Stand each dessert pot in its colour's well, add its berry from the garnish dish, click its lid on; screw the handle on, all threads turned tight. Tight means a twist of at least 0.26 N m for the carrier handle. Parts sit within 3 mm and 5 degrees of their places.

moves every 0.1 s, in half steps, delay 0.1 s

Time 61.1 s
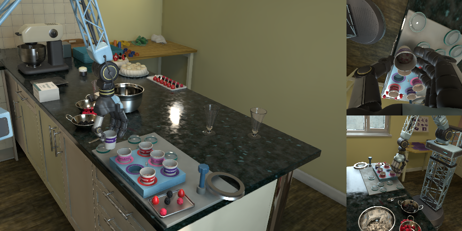C524 R445655549503600503558496581052t500464675i530532677m500539678r470532677e406480520

R582470429t500502500i500501501m500496500r500501501e537486437
R584492423t500501500
R583510425
R577534431t500501500m500497500
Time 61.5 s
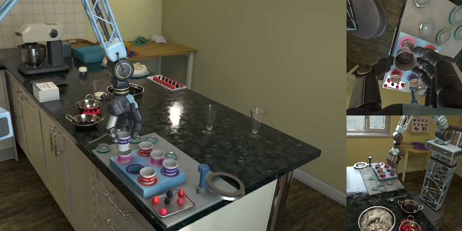C524 R462652534502600503558496581052t500463676i530533678m500539678r470533678e416479508

R567550441t500501500
R545552463i500501500r500501500
R522544480t500501500m500497499
R505526493
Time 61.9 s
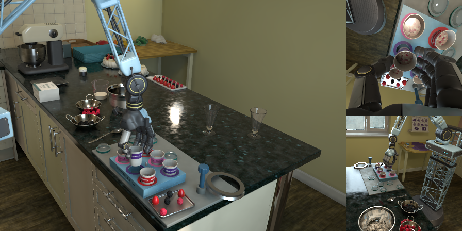C524 R472662525502600503558497581053t500463676i530534678m500539679r470534678e428487504

hold
hold
R499498502
hold
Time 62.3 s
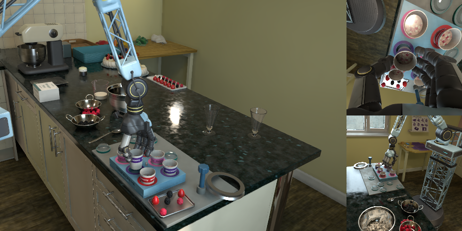C524 R472664525502600503558496581053t500463676i530534678m500539678r470534678e428488505

Rt500501500
R499504497
R498514495
R498524495
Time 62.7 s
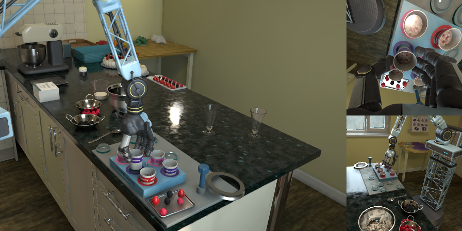C524 R472665525502600503558496581053t500462676i530534678m500539678r470534678e429489505

R499532497m500498500
R500534500
R499530502
R499522502
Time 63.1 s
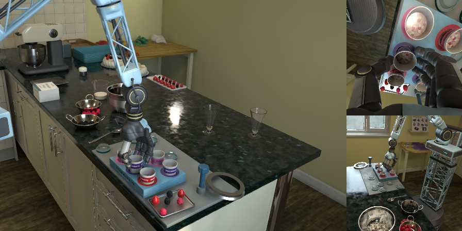C524 R472672524502600503558497581053t500462676i530534678m500539678r470534678e433494506

R500516500
R500510500
R500506500
hold
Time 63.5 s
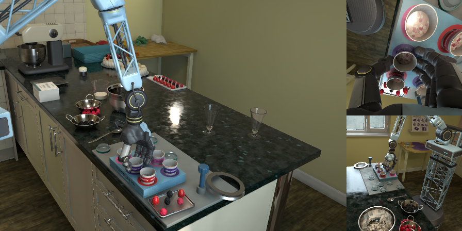C524 R472674524502600503558496581053t500462676i530534678m500539678r470534678e435496507

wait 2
R500500500500498500500t500501500m500499500
Rt500499500m500499500
R500500500500498500500i500501500m500501500r500501500
hold
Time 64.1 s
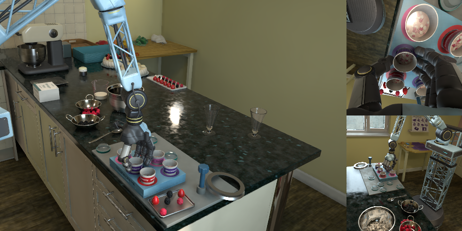C524 R472674524502600503558496582054t500462676i530534678m500539678r470534678e435496507

Rt500498500i500502500m500502500r500502500
R500496500i500502500m500502500r500502500
R500484500t500494500i500506500m500505500r500506500
R498470499t500492500i500509500m500508500r500509500
R498460499t500491500i500510500m500509500r500510500
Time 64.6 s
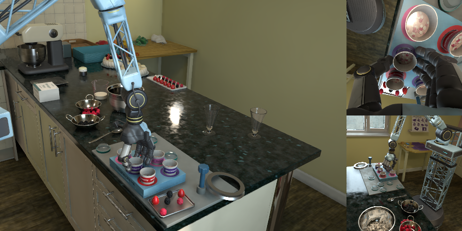C524 R472672524502600503557496582060t500459676i530538678m500542678r470538678e433494506

R500462500m500506500
R500476500m500502500
Rm500499500
hold
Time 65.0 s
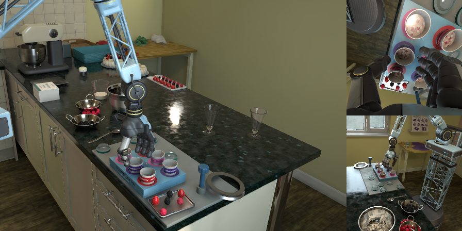C524 R472666524502600503557496582074t500452676i530546678m500549678r470546678e430490504

hold
Rt500497500i500505501m500501500r500505501
Rt500487503i500518501m500512502r500518501
Rt500475504i500553494m500527503r500553494
Rt500465501i500558489m500536500r500558489
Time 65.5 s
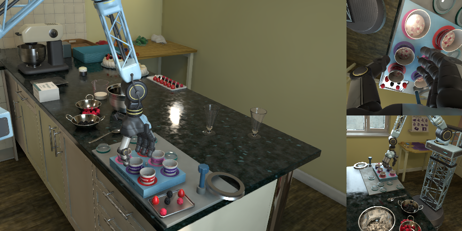C524 R472666524502600503557496582086t500445678i530557680m500554680r470557680e430490505

Rt500469498i500555480m500531497r500555480
Ri500530484r500530484
Rt500489497i500518487r500518487
Rt500493498
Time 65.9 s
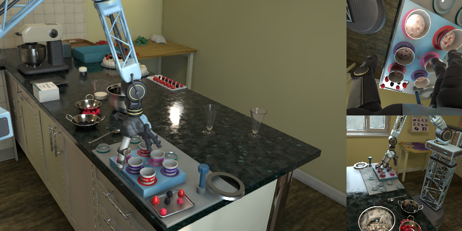C524 R472666524502600503557496582152t500412678i530619662m500589678r470619662e430490505

Rt500496499
R502494494500502500500t500501499m500496500
R508482484500508500500t500507500m500493500
R521478463501516498500t500510499m500490500
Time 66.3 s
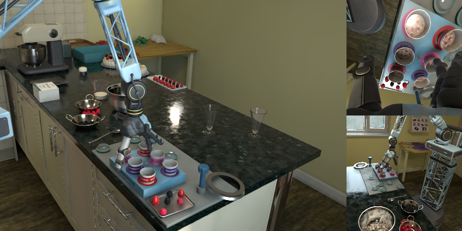C524 R472665524502600503558496581152t500409677i530624657m500587678r470624657e429489504

R538484435501526498500t500510499m500490500
R549496413500530500500t500509499m500489500
R556506405500532500500t500508500m500489500
R555512403500532500500t500507500m500489500
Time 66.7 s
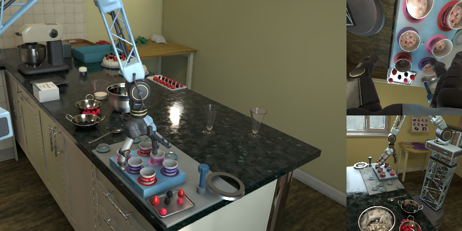C524 R480663510503600502572496570130t500421676i530624657m500574678r470624657e433488494

R554516405500532500500t500507500m500489500
R554518405500530500500t500507500m500489500
R554522405500530500500t500507500m500489500
R554526406501530498500t500508500m500488500
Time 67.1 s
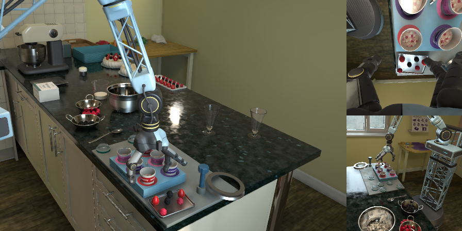C524 R491666490503600502586496552109t500429676i530624657m500561678r470624657e441493483

R550532410501532498500t500509500m500488500
R543534426499528497500t500509500m500488500
R530532449498520499500t500509500m500489500
R515524476498512499500t500509500m500488500
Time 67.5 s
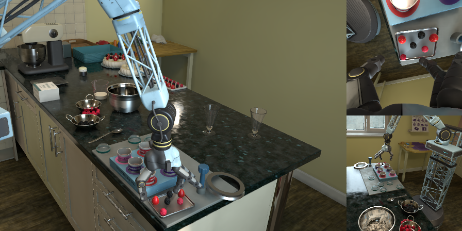C524 R501673473504600501594496533086t500438676i530624657m500547678r470624657e448500476

R504512489500506500500t500509500m500488500
R501502498501502498500t500510500m500488500
Rt500509500m500488500
Rt500510500m500488500
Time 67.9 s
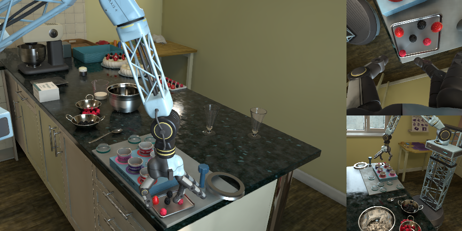C524 R502675471504600501596495529062t500448676i530624657m500533678r470624657e449501475

Rt500511500m500495500
Rt500512500m500495500
Rt500512500
Rt500512500
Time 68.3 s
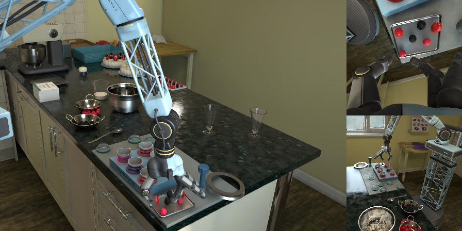C524 R502675471505600501596495529042t500459677i530624657m500525678r470624657e449501475

Rt500513500
Rt500503499m500497499
Rt500504498i500497502m500492497r500497502
Rt500503500i500500499m500500499r500500499
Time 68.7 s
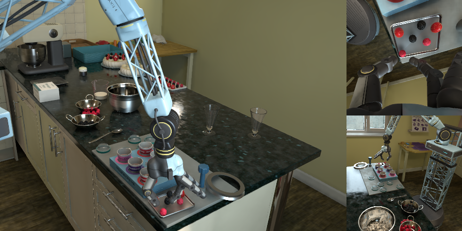C524 R502675471505600501596495529029t500470676i530624657m500522678r470624657e449501475

Rt500502500i500501499m500499500r500501499
Rt500504500i500499501m500498500r500499501
R498510499t500505498i500493505m500493498r500494505
R496522499t500503500i500501500m500503501r500501500
